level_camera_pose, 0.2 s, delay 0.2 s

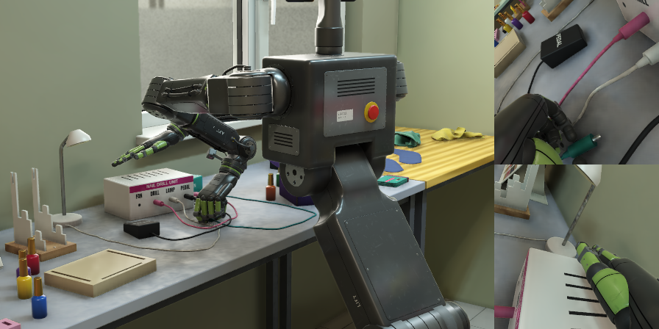R -271 472 2167, -12 96 -26, -94 -20 -29, 31, tips 55 104 75, 27 145 95, 5 154 102, -18 145 97, -40 122 86. L -99 577 2038, 0 100 -1, 69 0 72, 9, tips 17 -30 107, 18 -64 108, 7 -43 74, -10 -40 64, -21 -39 59. Base. Camera 573, 0 20 98, 100 0 0
R432618792488596474406480471031t500500500i500500500m500500500r500500500l500500500 L475644760500600499569500572009t500500500i500500500m500500500r500500500l500500500 B500500500

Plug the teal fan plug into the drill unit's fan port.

R432618792488596474406480471030i500501499l500500501 L477644758501600500573500568009t500499500i499499501r500500502l501500499
